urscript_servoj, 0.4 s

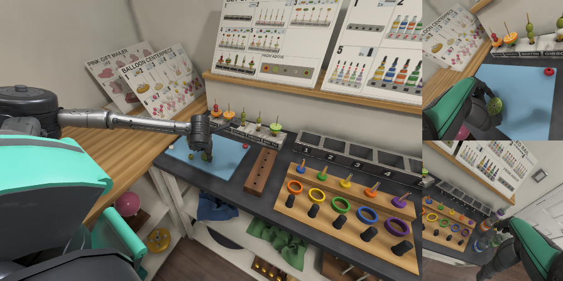R joints 71 56 -41 132 61 -103 58, 442 -176 281, 0 0 -100, 100 0 0, 96, tips 15 -12 123, 21 106 124, 4 106 125, -13 107 122, -28 104 102. L joints 92 83 -108 122 38 -76 112, 441 401 48, 6 -4 -100, -53 -85 0, 24, tips 15 -20 124, 15 -73 125, 7 -44 69, -10 -41 61, -22 -41 55. Torso joints 236. Base. Head 41 35. Camera 125 58 515, 53 53 -66, 65 -76 -9
servoj([1.2461, 0.9781, -0.7203, 2.3048, 1.0661, -1.7962, 1.0178]) # right
rq_move(0) # right
set_thumb([0.015, -0.012, 0.123]) # right
set_index([0.021, 0.106, 0.124]) # right
set_middle([0.004, 0.106, 0.125]) # right
set_ring([-0.013, 0.107, 0.122]) # right
set_little([-0.028, 0.104, 0.102]) # right
servoj([1.6033, 1.4517, -1.8850, 2.1245, 0.6605, -1.3323, 1.9504]) # left
rq_move(192) # left
set_thumb([0.015, -0.020, 0.124]) # left
set_index([0.015, -0.073, 0.125]) # left
set_middle([0.007, -0.044, 0.069]) # left
set_ring([-0.010, -0.041, 0.061]) # left
set_little([-0.022, -0.041, 0.055]) # left
set_torso([0.236])
set_base([0.000, 0.000, 0.0000])
set_head([0.7127, 0.6173])

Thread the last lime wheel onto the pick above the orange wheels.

servoj([1.6833, 1.3651, -1.7616, 1.9432, 0.8243, -1.3703, 1.7555]) # left
rq_move(232) # left
set_thumb([0.016, -0.024, 0.124]) # left
set_index([0.016, -0.068, 0.125]) # left
set_middle([0.006, -0.044, 0.069]) # left
set_little([-0.021, -0.041, 0.055]) # left
set_base([0.000, 0.000, -0.0002])
